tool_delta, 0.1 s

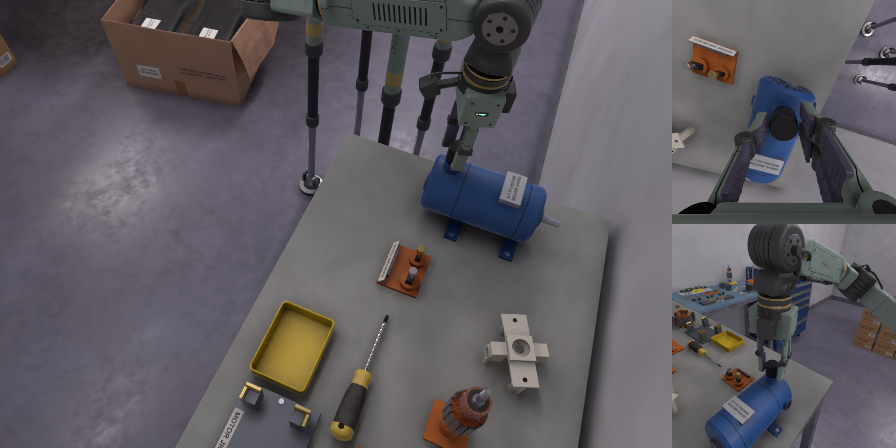R 218 611 536, 0 100 0, 7 0 100, 37. Camera 768, 3 84 54, 100 -4 0

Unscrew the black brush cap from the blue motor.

R500500500500500508464
